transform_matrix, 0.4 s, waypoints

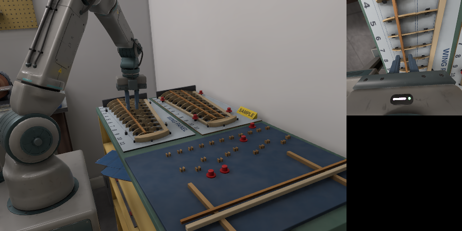R 387 344 76, -6 3 -100, 99 -8 -7, 22. Base. Camera 161 -663 387, 34 88 -34, 92 -39 -7
matrix: 0.079 0.995 -0.065 0.387 0.996 -0.077 0.033 0.344 0.028 -0.067 -0.997 0.076; gripper: 0.022
base: 0.000 0.000 0.000

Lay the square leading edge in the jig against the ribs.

matrix: 0.410 0.911 -0.043 0.408 0.912 -0.409 0.039 0.193 0.018 -0.055 -0.998 0.084
